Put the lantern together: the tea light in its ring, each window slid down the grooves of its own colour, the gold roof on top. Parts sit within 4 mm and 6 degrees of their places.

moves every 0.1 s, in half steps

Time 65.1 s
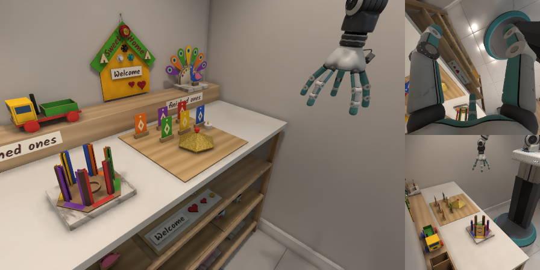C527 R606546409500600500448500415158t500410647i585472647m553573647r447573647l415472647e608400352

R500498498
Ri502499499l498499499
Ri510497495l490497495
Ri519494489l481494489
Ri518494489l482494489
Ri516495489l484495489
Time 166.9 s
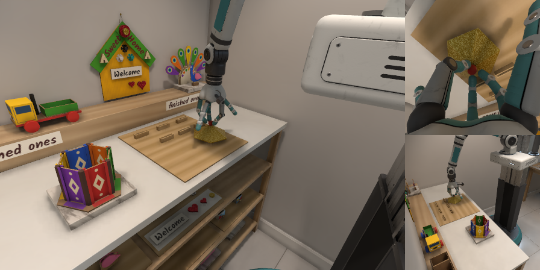C527 R519589454500600500428500569022t500482647i613463629m512516647r488516647l387463629e542434414

R502512498t500506500m497496500r503496500
Rt500506500m497495500r503496500
R500500500t500501499m498497499r500500499
Rt500507496i498501502m496495497r504495497l502500501
Rt500513491i494502505m493491493r507491493l506502505
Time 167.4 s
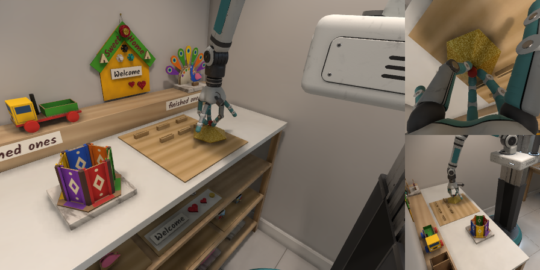C527 R519590454500600500428500569016t500486647i612464630m509513647r489514647l389464630e541436415

Rt500516491m493490493r508489493l506502505
Rt500512493i494502505m494492494r506491495l506502505
R502496498i494502505l506502505
R502488498i494502505l506502505
R498476496i494502504l506502504
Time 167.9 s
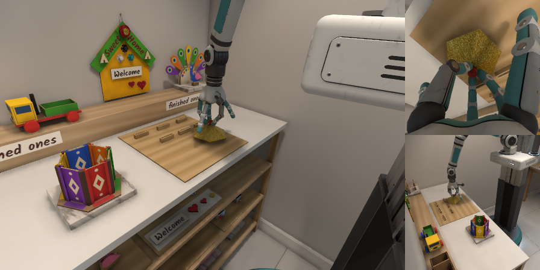C527 R519588454500600500428500569015t500487646i603467637m509513646r490514647l397467637e542435415

R486462482500498500500i494502504l506502504
R470454464500496500500i494502504l506502504
R453452446500496500500i493502504r507491494l507502504
R441454431500494500500t500512493i493502504l507502504
R433456423500494500500m493491494l506502503
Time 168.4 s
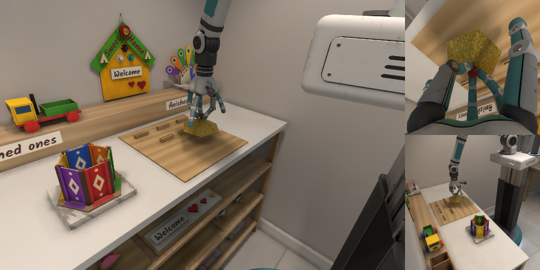C527 R508577442500600500425500566015t500487646i593469643m509513646r490514646l407470643e537425405

R431460423500494500500t500513492i495502502r508490493l505502502
R433462423498492500500t500514492
R433462423498492500500t500515491m491489492r508488492
R433462423498494500500r509488492
R433462423500494500500
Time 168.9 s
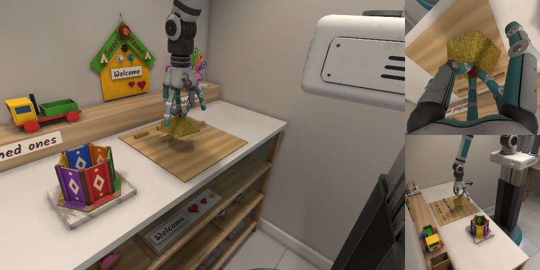C527 R489567421501600500421501562015t500487646i589471645m509513646r490514646l411471645e528416390

R433462423500492502500
R433462423498492502500
R433462425498494500500
R431462425500494500500
R431462425500494502500
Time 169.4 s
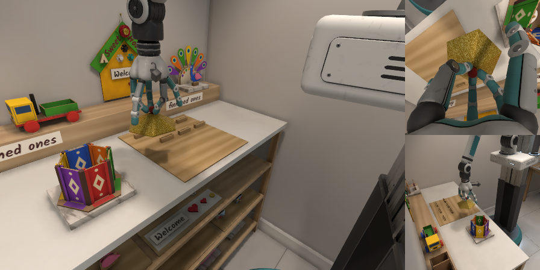C527 R470557400501600500417500556015t500487646i589471645m509513646r490514646l411471645e522411375

R433462425498494502500
R435462425498492500500
R435462425498492500500
R433462425500494502500
R431466423500494502500
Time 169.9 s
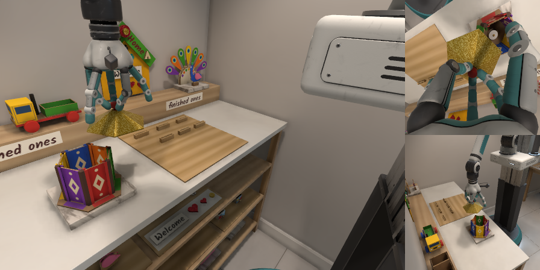C527 R451548380500600500414500551015t500487646i589471645m509513646r490514646l411471645e519410362

R431480423498494500500
R435500427498494500500
R451526443500494502500
R470544464500494502500
R488544484
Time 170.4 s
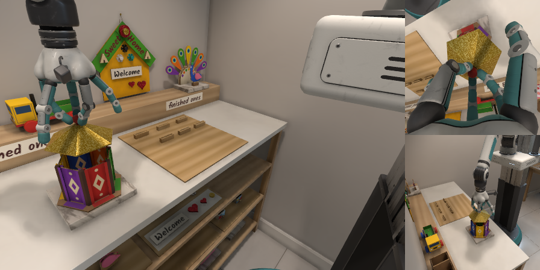C527 R437553365501600500411500546015t500487646i589471645m509513646r490514646l411471645e510418354

R498534496
R502522500
R504512500
hold
hold
R504498502
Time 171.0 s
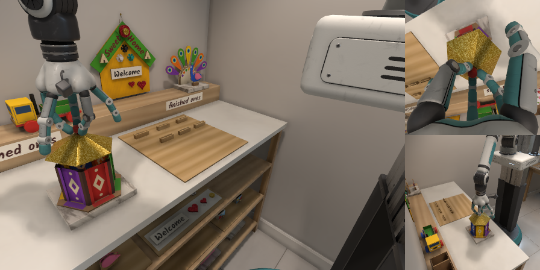C527 R437557365500600500411500546015t500487646i589471645m509513646r490514646l411471645e508422354

hold
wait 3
R504498502
hold
R504496502
hold
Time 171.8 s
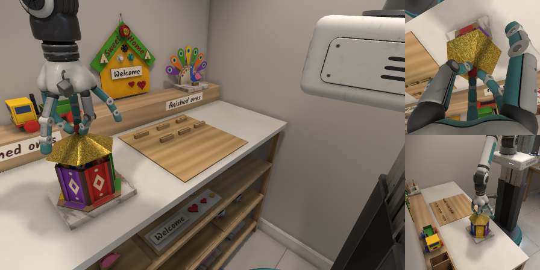C527 R437557365500600500411500546015t500487646i589471645m509513646r490514646l411471645e508421354

hold
R506504498
R508510496502500500500
R506512496
R504508498
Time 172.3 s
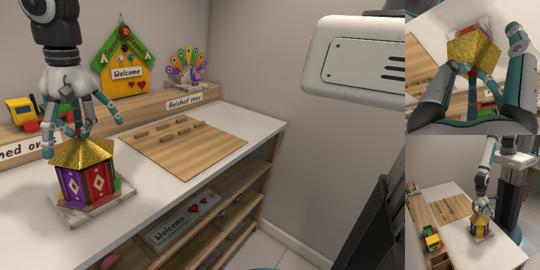C527 R438560364500600501411500547015t500487646i589471645m509513646r490514646l411471645e507422354

R504506502
R504506502
R502506500
R502506500
R502506500
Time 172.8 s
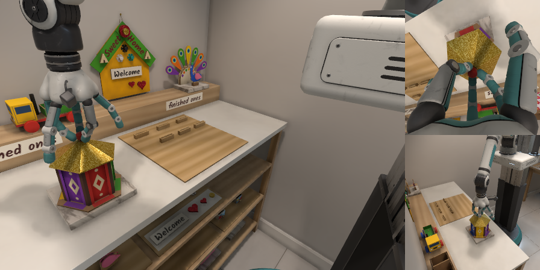C527 R438562364500600501411500546015t500487646i589471645m509513646r490514646l411471645e506424354

hold
R504500502
Rm490489492r509487491
hold
R502498500
Rt500511494m492492494r507490494
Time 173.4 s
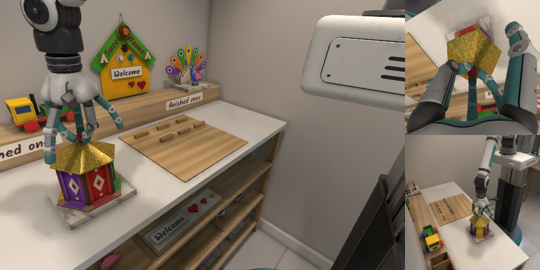C527 R438562364500600501411500546014t500487646i589471645m509513646r490514646l411471645e506424354

R502500500t500504498m497497498r502497498
Rt500499500m501500500r500501500
R504500500m501501500
Rt500499500r500501500
Rm500501500r500501500
Rt500497500i502499499m502503500r498502500l498499499
Rt500491500i509497496m504506500r496506500l491497496
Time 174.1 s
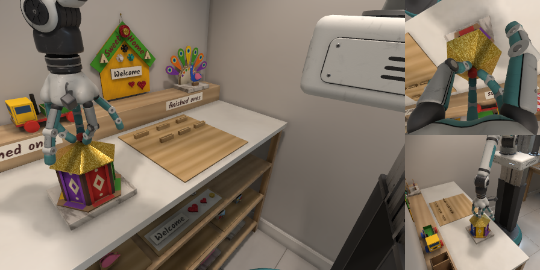C527 R438563364500600501411500546021t500483647i590471644m511515646r488516647l410471644e506424354

Rt500488500i513496493m506508500r494509500l484495491
Ri513496492r495507500l487496492
Ri513496491r498503500l488496491
R502496502i511496491l490497492
R502486502i508497493r501499500
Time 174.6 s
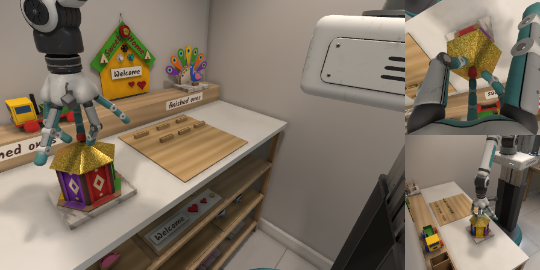C527 R438562364500600501411500546040t500472647i609464632m516523647r483523646l391465632e506424354

R502470500i504499496l495498496
R504448500i502499498r500499500
R510432498
R532422496
R554420493500500498500i504499496
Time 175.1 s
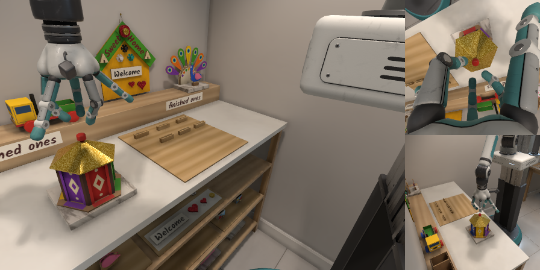C527 R442547364500600501411499546040t500472647i608465633m516523647r484522646l387463629e513414353

R560434493
R556454493
R540474494
R526484498
R514492500
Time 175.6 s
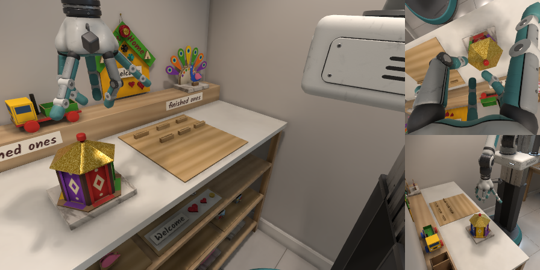C527 R452538362500600501411500546040t500472647i609465633m516523647r484522646l388463630e523403352

hold
hold
hold
hold
hold
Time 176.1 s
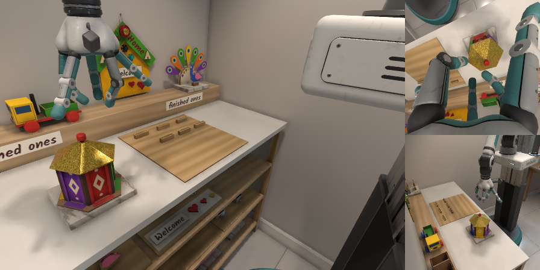C527 R453538362501600501411500546040t500472647i609465633m516523647r484522646l388463630e524403352

hold
hold
hold
hold
hold
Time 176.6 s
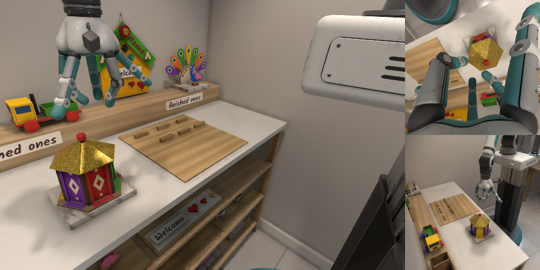C527 R453538362501600501411500546040t500472647i609465633m516523647r484522646l388463630e524403352

done
